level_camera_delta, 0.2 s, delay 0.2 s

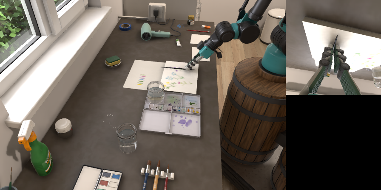R 225 728 1063, -55 83 12, -21 0 -98, 3. Camera 764, -2 66 76, 100 2 0

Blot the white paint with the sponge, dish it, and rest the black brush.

R491446468499487499497
